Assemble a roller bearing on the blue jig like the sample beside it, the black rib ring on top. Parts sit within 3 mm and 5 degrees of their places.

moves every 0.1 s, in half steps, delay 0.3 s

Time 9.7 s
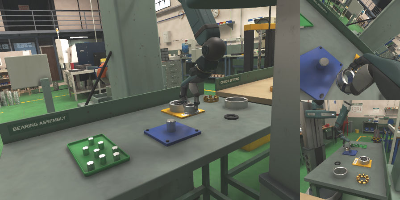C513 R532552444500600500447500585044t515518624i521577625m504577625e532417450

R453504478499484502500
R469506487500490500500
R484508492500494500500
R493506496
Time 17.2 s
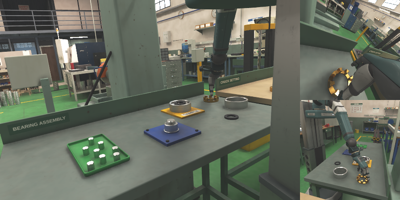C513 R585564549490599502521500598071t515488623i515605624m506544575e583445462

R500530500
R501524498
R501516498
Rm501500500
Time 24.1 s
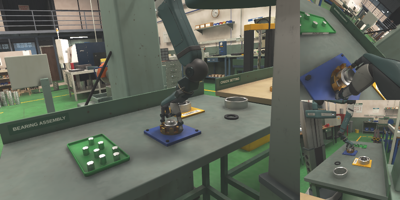C513 R515568438500600500432500573056t517499625i515595627m507545562e518432440

hold
Rt500517501i501484502
Rt500506501i500495501
Rt500499500i500501500
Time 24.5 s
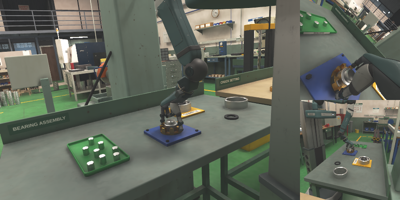C513 R515568438500600500431500573056t517499625i515595627m507545562e518432440

Rt500499500i500501500
R503498499
hold
R500498500
R500496500
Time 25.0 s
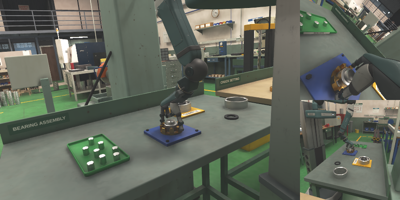C513 R515568437500600500431500573060t516496625i515597626m507545562e518432440

R500484500
R496468498500498500500t498504500i500505499m500499512
R486452484500494500500t498510499
R471446470499488502500t499509499
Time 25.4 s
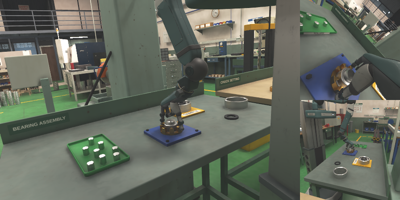C513 R516567437500600500431500573059t516497625i515597626m507545562e518431440

R456464453499484502500t500509499
R445488444496480503500t500511500
R441498439496478503500t500512500
R440498436496478503500t500511500
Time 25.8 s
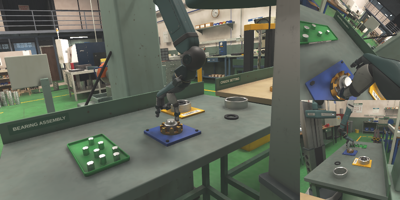C513 R511557433499600500427500568050t515506624i515600626m507544574e515422437

R441500435496478503500t500509500
R437500433496478503500t501500500i500497501
R434500431496478503500t501507498i501486502m500500497
R435500429495480502500t500501500i500492500m499500500
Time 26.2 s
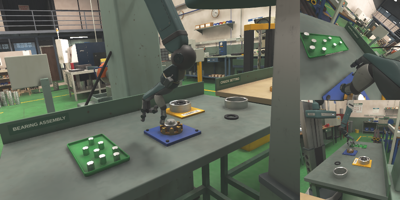C513 R497557418498600497415500553036t515521624i515600626m507544574e503419420

R432500426495480502500t499500500i500494498m500500501
R432502426496480503500t499498501i499497498
R441510435496484503500t500500501i500491499
R453522447496488503500t500501500i500488500
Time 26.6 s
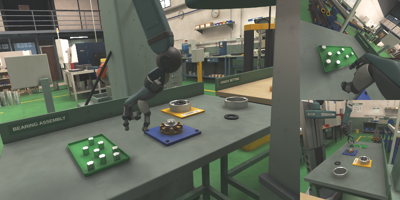C513 R484557405498600494409501541028t516524624i515589627m506544573e498418408

R471526465t500502500i500487500
R488526483497498501500t500500499
R496518494t501510498i501492499m500500498
R501512498t500501500i500496500m499500500
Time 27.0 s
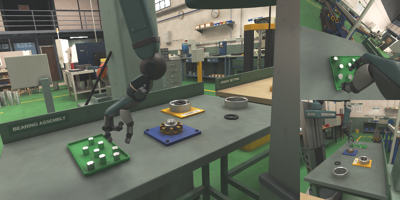C513 R472560392497600491405500530023t515523625i515578625m507544574e494419394

Rt500504499i500494499m500500499
R500502500t501511497i502486497m500500497
Rt500501500i500498500m500500501
Rt499493502i499505502
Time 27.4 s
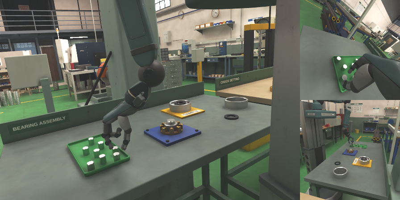C513 R472564391497599490405500530014t515527624i515569625m506544574e493424393

Rt499491502m500500502
R497504501
R492512503i500501500
R492518503
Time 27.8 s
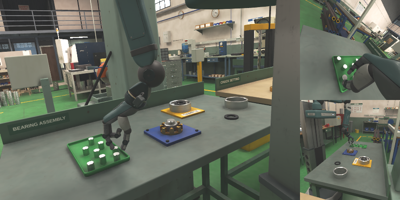C513 R471564391497599490405500530015t515526624i515568626m506544574e493424393

R494522504
R495518502
R499512502t500505500i500494500
R500506500
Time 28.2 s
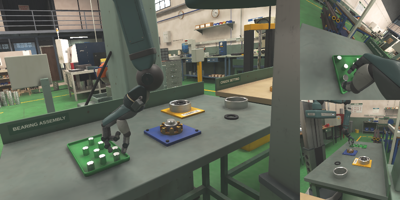C513 R470568391497599490405500530017t515525624i515569626m506544574e493428393

R500504500i500494499
Rt500504500i500493499
Ri500495500
Rt500499500i500499500
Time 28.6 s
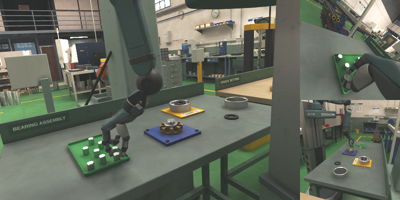C513 R470570391497599490405500530009t515529624i515564626m506544574e493430393

Rt501505498i501495498m500500499
Rt501512497i502489496m500500497
Rt501515495i502487495
Rm500500497
Rt501515495i502486495m500500497
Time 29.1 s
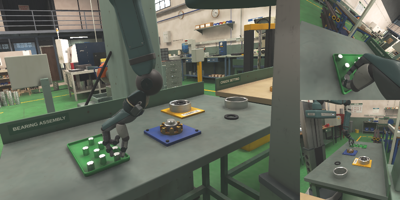C513 R470570391497599490405500530007t515530624i516561625m506544574e493430393

Rt501514496m500500497
Rm500500497
R500498500m500500497
R500482500
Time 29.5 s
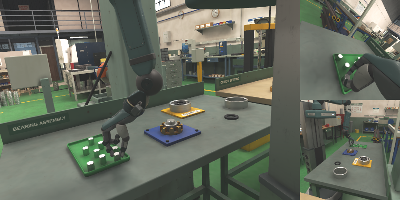C513 R470570391497599490405500530006t515531624i516560625m507544570e493430393

R502462501m500500497
R507436508500502500500
R518422518500504500500
R538440544500512500500m500501498
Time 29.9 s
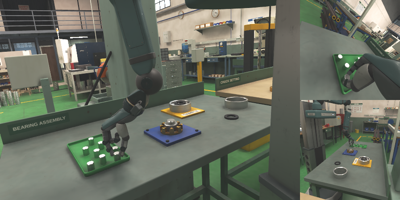C513 R470567391497599490405500530006t515531624i516560625m507544566e493426393

R560470568500522500500
R571490581500528500500
R574498584500530500500
R574500584501530498500
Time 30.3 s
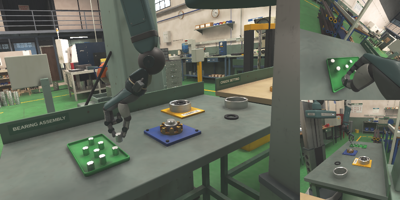C513 R476554398496600491407500537006t515531624i516560625m507545564e496414401

R574500584501532498500
R576500585500534500500
R576500585500534500500
R576502585501534498500
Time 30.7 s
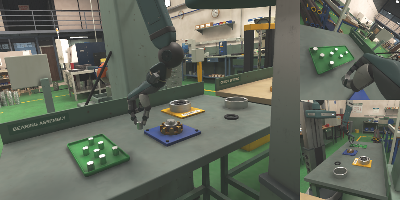C513 R491553416494599492418500557006t515531624i516560625m507545563e503415419

R576502585501534498500
R572504579500532500500
R563510567502528501500
R543518548502520501500
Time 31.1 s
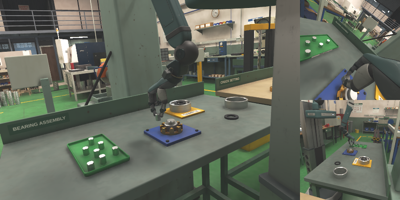C513 R507553434493599493435500576006t515531624i516560625m507545563e516416437

R524522528501510498500
R512518513501504498500
R506512505
R504506502
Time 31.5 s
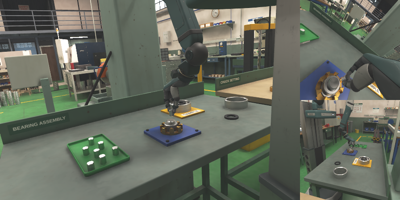C513 R518555446491599495450500586006t515531624i516560625m507545563e525419445

hold
hold
R500504496
R501510494
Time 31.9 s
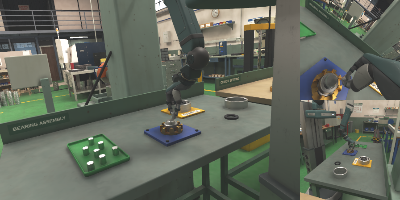C513 R519558447491600495451500587006t515531624i516560625m507545563e526422446

R499510493500498500500
R498508495
R499508497
R498508499
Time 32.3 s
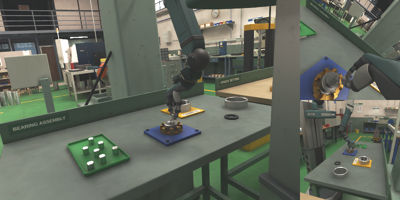C513 R519560446491600495450500587006t515531624i516560625m507545563e526424446

R500510500
R500508500
R500506500
hold
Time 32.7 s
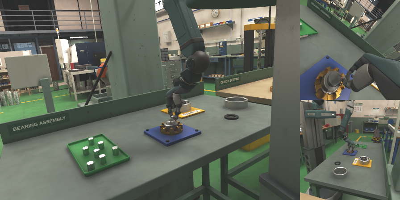C513 R519562446491600495450500587006t515531624i516560625m507545563e525426446

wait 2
R500498500t501507498i501493498
Rt500499500i500499500
R502498501t500498500i500502500
Rt500496500i500504500
Rt500495500i500507500m500500502
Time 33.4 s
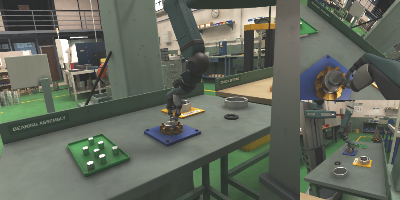C513 R519563446491600495450500587007t515531624i516561625m507545563e525426446

Rt500496500m500500504
Rm500498508
R498496499m500498508
R494484495500498500500i500501500m500500502
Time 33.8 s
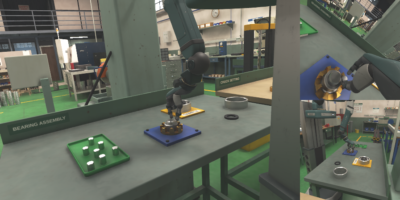C513 R519563446491600495450500587015t515526624i515566625m507545564e525426446

R486472488500494500500m499500502
R465472471501482498500m499500502
R445480453502472496500m500500502
R433490442502468496500m500501502
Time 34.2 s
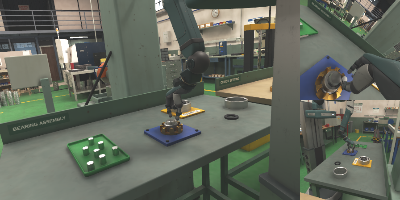C513 R518560445491600495449500586017t515525624i515569625m507543571e524423445

R427496436502466496500
R423500435504464497500m500500501
R424500433504464497500
R421500429503464499500
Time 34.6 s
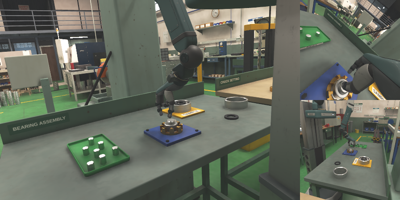C513 R508557437494600495435500576017t515524624i516570625m506543573e515419437

R419500426503464499500
R415498424504464497500
R417500425503466499500
R423508430503470499500
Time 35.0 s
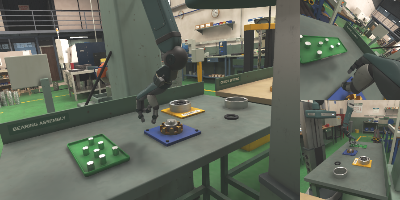C513 R490557421498600497415500552017t515524624i516570625m506543574e501417416

R435518438503476499500
R458526459502484501500
R481528479500492500500
R493522492
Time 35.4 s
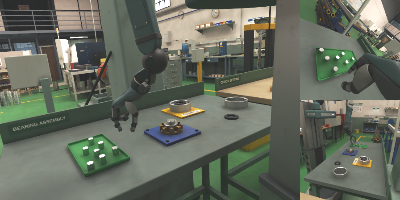C513 R473558406500600499404500530017t515524624i516570625m506543574e496418401

R497512496
R501506498
hold
hold
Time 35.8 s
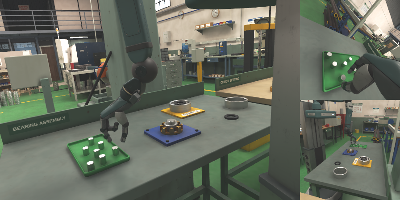C513 R468563402501600500403501524017t515524624i516570625m506543574e494422399

hold
hold
R496506503
R492512503
R492518503
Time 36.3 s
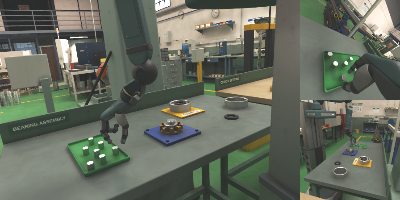C513 R468564402500600500403500524017t515524624i516570625m506543574e494423399

R495522502
R497520501
R499514502t500504500i499496500
R500508500
